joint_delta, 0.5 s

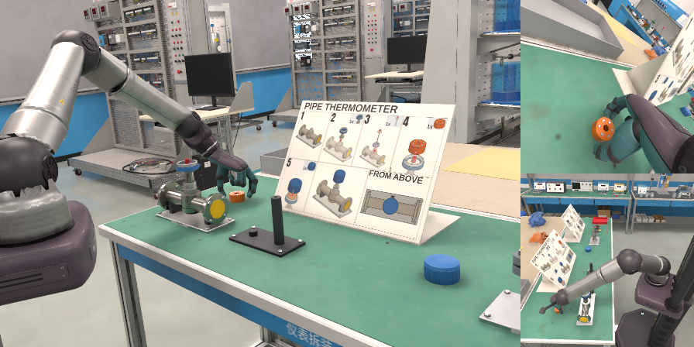R joints -67 58 -31 76 -16 39 84, 536 386 823, 0 -1 -100, 93 -36 0, 58, tips 15 10 124, 24 83 125, 6 83 125, -10 40 66, -21 39 59. Torso joints 632. Base. Camera 190 -858 1214, 31 92 -26, 94 -34 -8

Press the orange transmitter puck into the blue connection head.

R500499500501500500500466t501521498i499486499m500487498r500500497l500500497 B500500500
